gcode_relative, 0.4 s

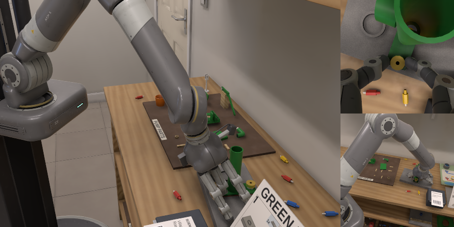R 657 -25 64, 22 27 -94, 71 -71 -4, 25, tips 0 -26 175, 30 120 160, 0 23 178, -30 121 159. Camera 818 -793 675, -31 83 -46, 94 35 0

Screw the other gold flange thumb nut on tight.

G91 G1 X1.2 Y0.6 Z-0.4 A-0.2 B-0.2 C22.0 S4.1
M100 (thumb) 0.0 15.7 -4.9
M100 (index) 0.0 -6.4 4.9
M100 (middle) 0.0 -19.9 -7.1
M100 (ring) 0.0 -7.0 5.4
